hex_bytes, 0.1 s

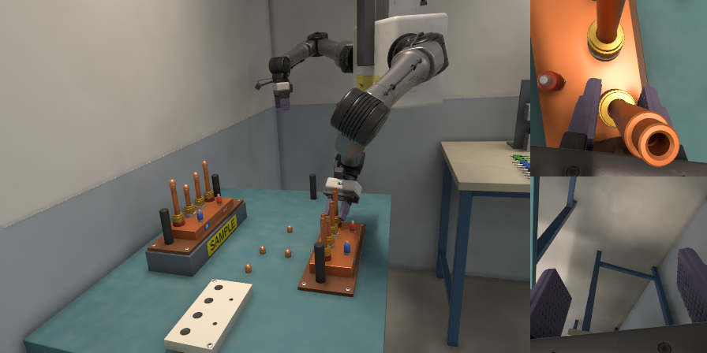R 61 196 1636, 0 100 0, -19 0 98, 94. L 172 443 986, -38 77 -52, -81 0 59, 31. Base. Camera 519, -2 30 95, 100 8 0

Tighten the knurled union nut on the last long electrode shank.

8008008008008008000007FD8007FE63F7FCA16C5E800800800
